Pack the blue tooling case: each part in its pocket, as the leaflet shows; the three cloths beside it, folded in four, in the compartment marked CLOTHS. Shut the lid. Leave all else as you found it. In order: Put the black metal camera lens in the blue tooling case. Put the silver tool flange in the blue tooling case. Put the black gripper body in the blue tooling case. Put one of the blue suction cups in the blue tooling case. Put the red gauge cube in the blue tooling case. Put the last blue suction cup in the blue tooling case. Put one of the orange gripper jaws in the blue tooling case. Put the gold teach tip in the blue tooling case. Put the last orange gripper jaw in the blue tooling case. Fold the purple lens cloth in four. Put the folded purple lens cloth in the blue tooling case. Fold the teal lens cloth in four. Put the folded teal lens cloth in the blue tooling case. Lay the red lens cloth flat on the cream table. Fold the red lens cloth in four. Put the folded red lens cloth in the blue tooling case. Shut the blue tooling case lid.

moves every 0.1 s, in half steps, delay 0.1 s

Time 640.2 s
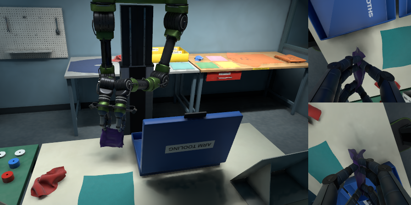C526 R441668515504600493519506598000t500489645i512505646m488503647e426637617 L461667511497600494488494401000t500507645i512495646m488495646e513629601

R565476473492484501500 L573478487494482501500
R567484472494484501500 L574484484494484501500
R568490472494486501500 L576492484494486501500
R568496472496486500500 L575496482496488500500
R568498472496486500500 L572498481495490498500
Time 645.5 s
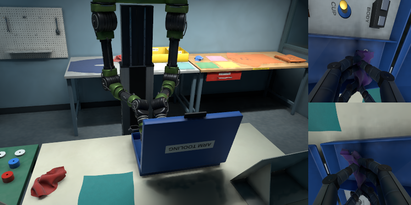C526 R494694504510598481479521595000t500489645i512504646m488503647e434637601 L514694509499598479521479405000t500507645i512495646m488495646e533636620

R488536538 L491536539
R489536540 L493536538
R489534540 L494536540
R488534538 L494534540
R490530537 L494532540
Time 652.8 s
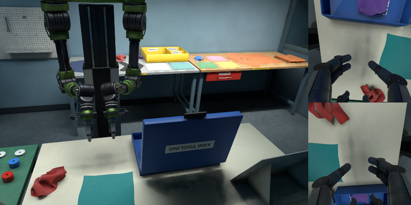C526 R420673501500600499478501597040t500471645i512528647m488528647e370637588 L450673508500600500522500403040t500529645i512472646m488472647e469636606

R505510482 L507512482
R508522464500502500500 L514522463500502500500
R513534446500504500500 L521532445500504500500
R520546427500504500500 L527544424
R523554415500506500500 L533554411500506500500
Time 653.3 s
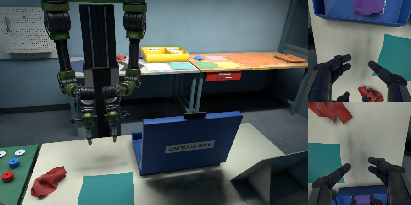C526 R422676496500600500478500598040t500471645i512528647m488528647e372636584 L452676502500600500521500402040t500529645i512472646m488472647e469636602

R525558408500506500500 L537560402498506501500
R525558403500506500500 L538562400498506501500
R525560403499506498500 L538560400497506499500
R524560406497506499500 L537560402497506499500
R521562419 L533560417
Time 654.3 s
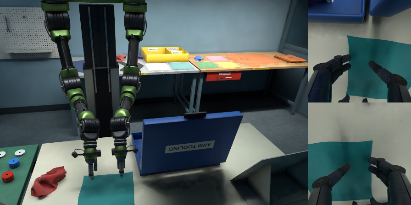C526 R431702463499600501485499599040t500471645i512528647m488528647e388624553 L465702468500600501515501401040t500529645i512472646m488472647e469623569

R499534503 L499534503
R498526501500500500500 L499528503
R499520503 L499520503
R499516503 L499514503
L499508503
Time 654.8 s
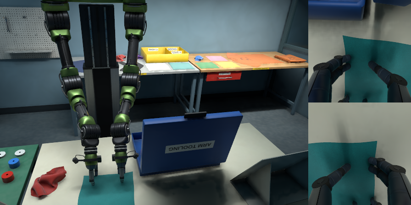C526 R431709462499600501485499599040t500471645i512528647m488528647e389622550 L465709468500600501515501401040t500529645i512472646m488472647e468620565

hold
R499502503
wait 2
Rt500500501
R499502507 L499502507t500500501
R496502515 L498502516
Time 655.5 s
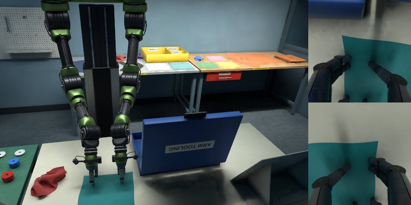C526 R431710462500600501485499599040t500471645i512528647m488528646e390621550 L465710468500600501515501401040t500529645i512472646m488472647e468620564

R494502525 L496502526
R491502535 L493502534
R491502539 L491502539
R490502542 L491502543
R489502549 L489502549
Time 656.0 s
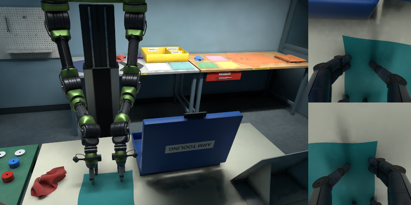C526 R430710466500600500485500599041t500470646i512528647m488528646e387625555 L464710472500600500515500401041t500530646i512472646m488472647e468624570

R488502556 L489502558
R485502566 L485502566t500499499
R484502568t500502499 L485502570t500498499
R483502571 L485502570
R485502570 L484502568
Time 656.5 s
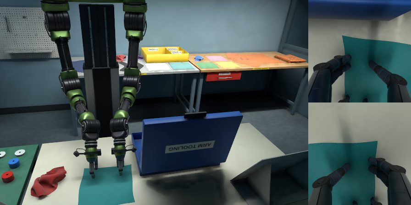C526 R428710477500600500485499599041t500471646i512528647m488528646e382631566 L462710483500600500515500401040t500529645i512472646m488472646e468630583

R484502568 L484502568
R484502568 L484502568
R484502568 L485502570t500500501
R483502571t500499500 L485502570
R485502570 L485502570
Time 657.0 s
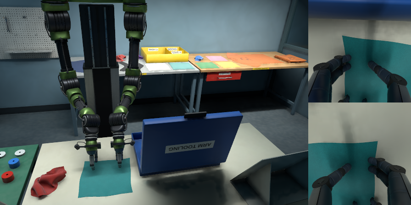C526 R424710491500600501485499599039t500472645i512528646m488527646e376635579 L459710497500600500515500401039t500528645i512472646m488473646e469635597

R484502568 L485502570
R484502568t500500501m500501501 L485502570
R484502568 L485504570t500499499
R483502569 L485504570
R483502571 L485502570
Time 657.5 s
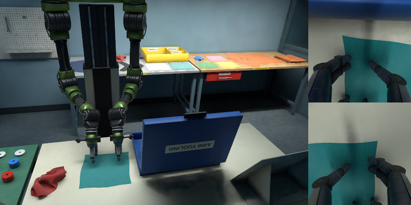C526 R422710505500600501485499599041t500470646i512528646m488527647e369637590 L456710510500600500515500401040t500529646i512472646m488473647e471637611

R483502571m500502500 L485502570
R483504571t500502500 L484502568
R484504568 L484502568
R484504568 L486502567
R487504563 L487502563i500499501m500498501
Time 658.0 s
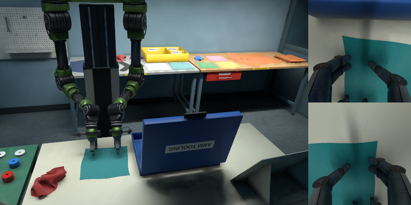C526 R418710519500600500485500599041t500470646i512528647m488528647e360637600 L452710524500600500515500401039t500529645i512473646m488473646e474637623

R487504554t500502499 L489502553
R491502539 L493502538t500500501
L496502521
R498502510m500501500
Lm500498500
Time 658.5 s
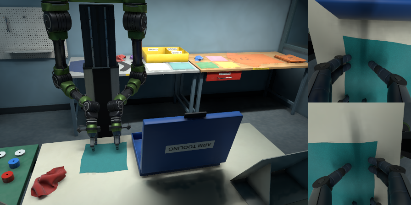C526 R416710529500600501485499599039t500472645i512528647m488528647e355636606 L450710534500600501515501401040t500529646i512473647m488472647e477636630

hold
Rt500499500 Lt500499499
R499500503 L500502504
R499492503 L500494504m500501500
R498482501t500499501 L501484502
R497472493m500500501 L504472494
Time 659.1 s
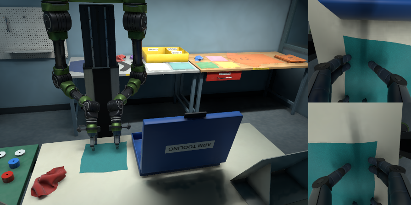C526 R416710529499600501485499599040t500472645i512528647m488528646e354636606 L450710534500600501515501401039t500528645i512472647m488472647e477636630

R495466485m500499500 L508466488
R496474486m500499500 L508472488
hold
hold
hold
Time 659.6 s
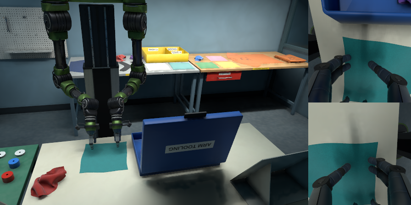C526 R415705527500600501485499599040t500471646i512528647m488528647e355636606 L452705532500600501515501401039t500528645i512472647m488472647e477636630

hold
R489494465t500505500i500496500m500496500 L517496468t500497501i500505500m500505500
R480492430t500506500i500495500m500495500 L535492436t500496501i500506500
R472490403497500499500t500506500i500495500m500495500 L550490412498500501500t500496501i500506500m500505500
R473494400t500504499i500498500 L554494410t500496499i500504499m500503499
R479508424t500511496i500492498m500491498 L542508431t500489496i500509497m500509497
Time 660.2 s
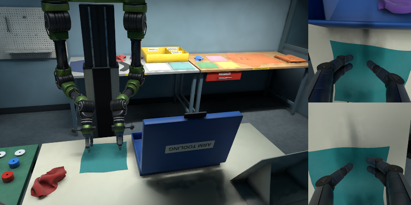C526 R412704515500600501485499599030t500477646i512523647m488523647e359637603 L457704522499600501515501401030t500525646i512478647m488477647e474637624

R485522452500500500500t500501500i500498500m500498500 L527522457499500498500t500498500i500501500m500501500
R492530482t500498501 L512530484
R498528495i500502501 L503528497
R498524501 L500522500500500500500
R500518500 L498518501t500501500i500499500
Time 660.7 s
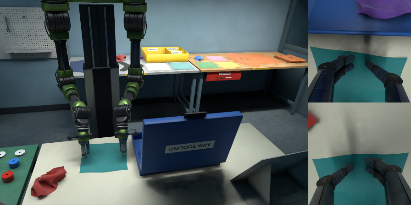C526 R410709507500600501485499599025t500478645i512521646m488520647e364637597 L462709514500600501515501401025t500522646i512480647m488479646e472637616

R500512500 L500512500
hold
hold
hold
Rt500504500i500495500m500495500 Lt500495500i500505500m500505500
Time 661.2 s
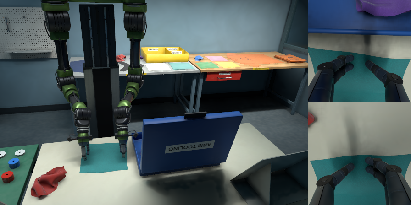C526 R410710507500600501485499599025t500479645i512521647m488521647e364637596 L462710514500600501515501401026t500522645i512479647m488479646e472637615

hold
Rt500504500i500495500m500495500 Lt500495500i500505500m500505500
Rt500504500i500495500m500495500 Lt500495500i500505500m500505500
Rt500504500i500495500m500495500 Lt500495500i500505500m500505500
Rt500504500i500495500m500495500 Lt500495500i500505500m500505500
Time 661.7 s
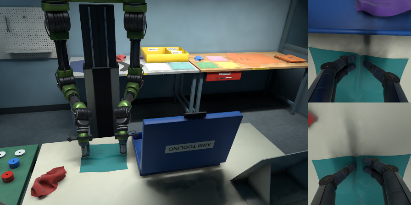C526 R410710506500600501485499599014t500484645i512515647m488515647e364637596 L462710514500600501515501401014t500516645i512484647m488485647e472637615

Rt500504500i500495500m500495500 Lt500495500i500505500m500505500
Rt500504500i500495500m500495500 Lt500495500i500505500m500505500
R499502503t500504501i500495500m500494500 Lt500495500i500505500m500505500
Rt500504501i500495500m500494500 Lt500495500i500505500m500505500
Rt500504500i500495500m500494500 Lt500495500i500505500m500505500
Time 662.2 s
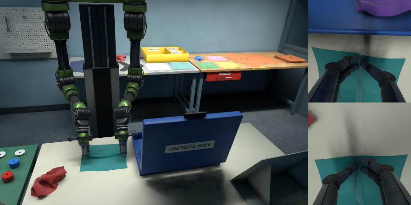C526 R410710507500600501485499599001t500490645i512508647m488508647e364637596 L462710514500600501515501401000t500509646i512491647m488492647e472637615

Rt500505500i500495500m500494500 Lt500494500i500505500m500506500
Rt500506500i500494500m500494500 Lt500498499i500506499m500507499
Rt500502499i500498499m500497499 Li500507499
Rt500515493i500488494m500487494 Lt500490496i500507497m500507497
Rt500526485i500479489m500478488 Lt500478489i500515492m500515492
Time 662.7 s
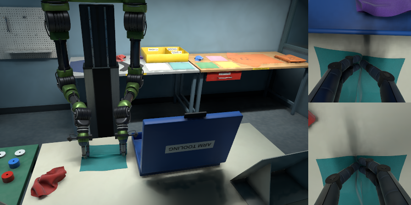C526 R410710507500600501485500599000t500491647i512506648m488504648e364637596 L462710514500600501515501401000t500510647i512494648m488495648e472637615

Rt500533479i500473485m500473484 Lt500468481i500522487m500523486
Rt500531479 Lt500466478i500525485m500526484
L501504506m500525485
Rt500530480
Ri500476486
hold
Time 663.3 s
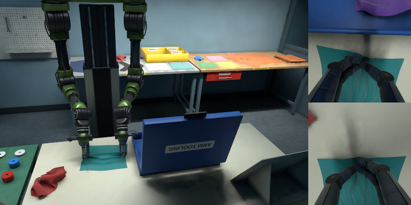C526 R410710507500600501485499599000t500494645i512503647m488502647e364637596 L462710514500600501515501401000t500508646i512494647m488496647e472637615

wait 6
R497494503 L501494506
R497484503 L501484506
R497472503 L500472504
R497462503 L502464504497500499500t500469479
R497458503498500501500 L502458504
R499454503 L502456504
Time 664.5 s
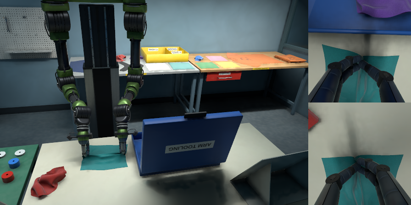C526 R410706507500600501485499599000t500494645i512503647m488502647e364637597 L461707514499600501515501401000t500506645i512495646m488496647e472637616

R499450503 L501450502
R499446503 L501446502
R499442503 L502440504
R498440501 L502438504
R498438501 L502438504
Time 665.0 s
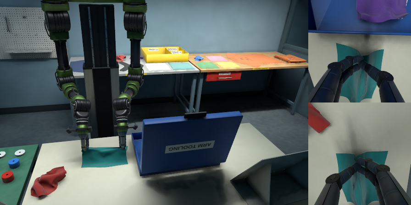C526 R411696507500600500485500599000t500494645i512503647m488502647e363637598 L461696514500600500515500401000t500506645i512495646m488496647e472637617

R498438501 L502438504500498500500
R503440497498498501500 L503440507499492498500
R509446491496496502500 L508444512499486498500t500470480
R517456484493492503500 L514454516497476497500
R523466477492488506500 L516464517495470498500
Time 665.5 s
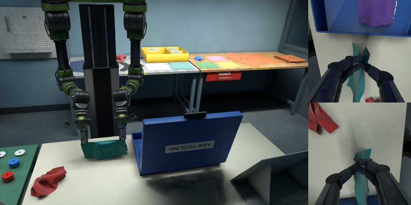C526 R411684506500600499484501599000t500494645i512503647m488502647e364637597 L462684515500600499518499402000t500506645i512495646m488496647e472637618

R528474470488486508500 L514476516497474497500
R531480466487484506500 L509486511497482499500i500523487
R533484466487484506500 L509490509499484498500
R533486466487484506500 L509492511497478497500
R530490469487486506500 L513490514494470496500
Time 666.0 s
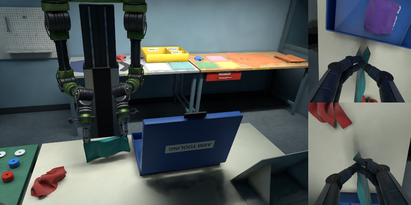C526 R417678499497600491474508596000t500495645i512503647m488502647e367637592 L464679517501600496534496406000t500506645i512496646m488496647e473637620

R529490472488486503500 L514492518494462496500
R527494477491488504500 L513492518494458496500
R525494478491490504500 L513496518494456496500
R522496481491492504500 L513498518495456494500
R520498482491492504500 L512500517495458494500
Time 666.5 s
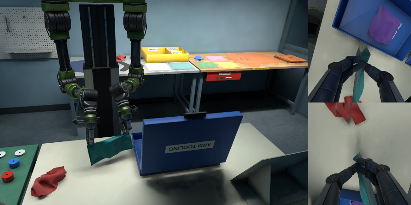C526 R424677493495598483465514593000t500495645i512503646m488502647e370637588 L467677520505600493557491418000t500505645i512496646m488496647e473637621

R519498483493492503500 L509500516496462495500
R518500481493492503500 L508502514498468495500
R523500477491492504500 L508502512498478496500
R530502474487490506500 L507502510501486497500
R536502468485488507500 L504502509501492497500
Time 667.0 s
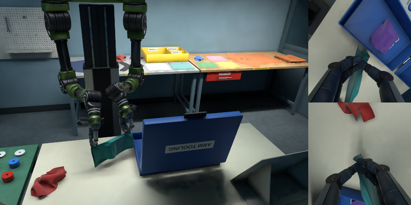C526 R429677489494597478459518589000t500495645i512502646m488502647e373636585 L468677522510599491576487436000t500505645i512496646m488496647e473637620

R538500468485488507500 L504502509501494497500
R535500471487488506500
R526500475489490505500 L503500507502496499500
R515500485
hold
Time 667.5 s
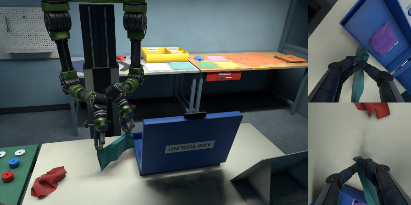C526 R437677483492595469450523584000t500495645i512502646m488502647e377635581 L469677522511599491578486439000t500505645i512496646m488496647e473637620

hold
hold
hold
hold
hold
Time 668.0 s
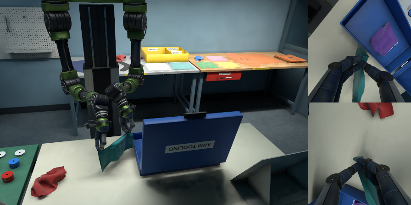C526 R438678482492594468449524583000t500495645i512502646m488502647e377635580 L469677522511599491579486440000t500505645i512496646m488496647e473637620

hold
hold
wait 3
R492508501 L498510510498500496500
R487520506496502500500 L492522512498500495500
R482532513 L484536518497500493500
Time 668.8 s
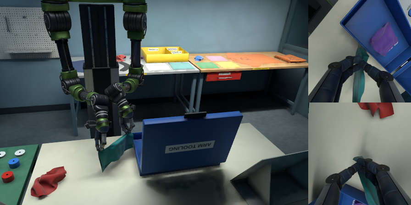C526 R438678482492594468449524583000t500495645i512502646m488502647e377635581 L468678522512599490579485440000t500505645i512496646m488496647e473637620

R475540518495500498500 L479542521496500491500
R470542522495500498500 L474544525494500492500
R467542524494500496500 L470544526494500492500
R465540524 L469542529495500494500
R463540525497500497500 L468542532497500493500
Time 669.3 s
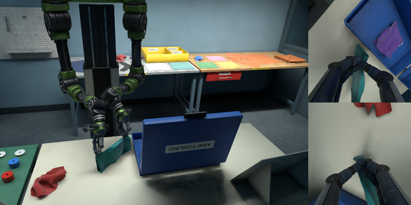C526 R433687486494593465450528582000t500495645i512502646m488502647e373636586 L463686526517598486578478441000t500505645i512496646m488496647e474637623

R463538525497500497500 L466540533498500495500
R461538526 L466538533498500495500
R461536526497500497500 L466538531498500495500
R461536526 L466538531498500495500
R461536526496498500500 L466540533498500495500
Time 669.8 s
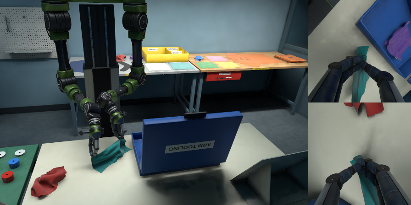C526 R426695492496593463450530581000t500495645i512502646m488502647e367637593 L456694531521596483576473442000t500505645i512496646m488496647e476637624

R463536525496498500500 L466540533498500495500
R463538525497498497500 L466540533498500495500
R461536526497500497500 L466538531498500495500
R461536526 L466536531498500495500
R462532528497500499500 L468534532498500496500
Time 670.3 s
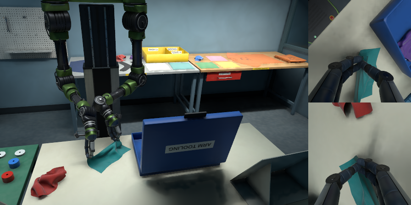C526 R419702497498592461449533580000t500495645i512502646m488502647e361637600 L449702537525595480575468442000t500505645i512496646m488496647e476637623

R464528527 L468532532
R464522527499500498500 L470528531499500498500
R469516523 L471522528
R471510519499500498500 L476518526
R481504511499500498500 L484510518
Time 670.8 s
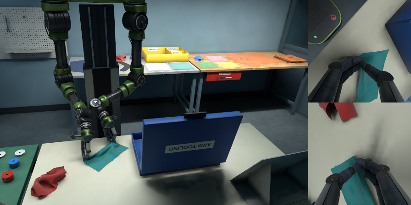C526 R412708502500592461449534579000t500495645i512502646m488502647e357636606 L442708542527594478574465443000t500505645i512497646m488496647e475637621

L494506511
hold
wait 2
Rt500525484i500480488m500478487 Lt500474483i500519489m500522487
R498500501t500510493i500494495m500493494 Lt500489493i500506496m500508494
Rt500492499i500510499m500510498 Lt500508500i500490500m500492499
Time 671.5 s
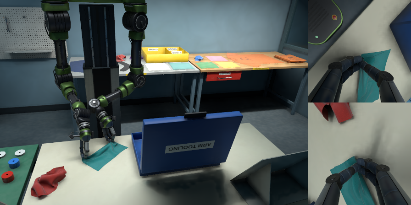C526 R410708504501592461449534579000t500495645i512502647m488502647e356636608 L441709543527594478575465443000t500505645i512497646m488496647e474637620

Rt500485501i500516500m500516500 Lt500515501i500485501m500486500
Rt500484503i500516501m500517501 Lt500517502i500484502m500486501
Rt500490502i500510501m500510501 Lt500510501i500491501m500491501
Rt500497500i500503500 L499500503t500503500i500497500m500497500
hold
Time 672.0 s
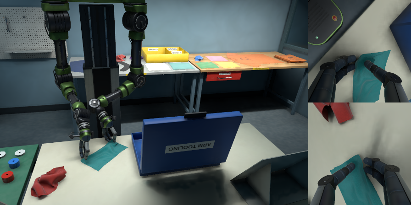C526 R410708503500592461450534579022t500480646i512519646m488518646e356636608 L441709543527594479575466443021t500520645i512482646m488482646e474637620

Rt500501500 L499500503t500499500
hold
Rm500501501 Li500498501m500498501
hold
hold
Li500498501
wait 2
R500490500t500493500i500507501m500510501 L501490502t500507500i500489500m500490500
R501476502m500512501 L501478502i500488500m500488500
R501460502t500494500i500506500m500512500 L500460500i500489500
R502446504502502499500m500503500 L501448497500502500500i500498500m500498500
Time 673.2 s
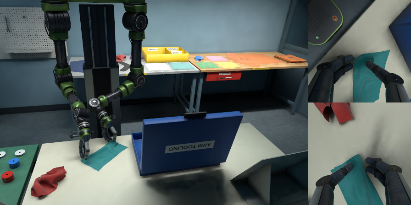C526 R410707503500592461450534579032t500476646i512523647m488525647e356636608 L441708544527594479574466443033t500525645i512475647m488475647e475637620

R504442509505512498500m500498500 L506446489503510501500i500502500m500502500
R509442516511522495500m500497500 L510448478506518504500i500503500
R512448521513530494500 L517454464511526504500
R514452522515534493500 L520456456513534505500
R515456524515536493500 L523456448514538507500
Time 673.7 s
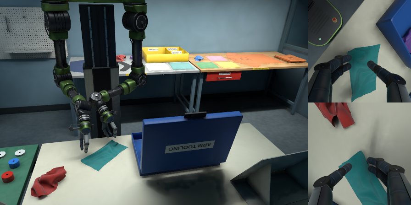C526 R411696505499594465459531586036t500473646i512526646m488527647e355636609 L442697540524595480570469435036t500527645i512473647m488474647e477637623

R515458524516536493500 L523456448512540508500
R515460524516536493500 L525456447512540508500
R513460525516536493500 L525456447512540508500
R513460525517536494500 L525456447512540508500
R513458525517538494500 L524456446511540506500
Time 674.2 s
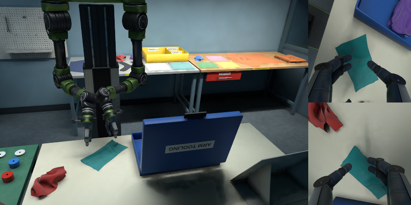C526 R414687511496597477484522596036t500473646i512526646m488527647e356636605 L447689529513598486550481415036t500527645i512474647m488474647e477637625

R515458524517536494500 L522456446511540506500
R515460524516536493500 L522456446511540506500
R515460524516536493500 L523456448514540507500
R513462525516536493500 L523456448512540508500
R512464523515532495500 L523460453511536506500
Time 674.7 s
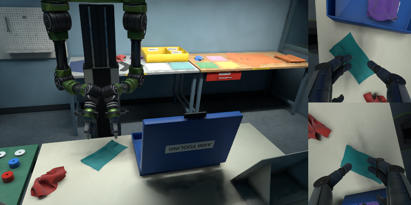C526 R417679516497599490511511599036t500473646i512526646m488527647e361637599 L451680518505600493524492403036t500527645i512474647m488474647e473637619

R509470520514526496500 L519466459509530505500
R507476515512520497500 L513474470506524504500
R505484511507514497500 L508482479505516502500
R503490507 L505490491
hold
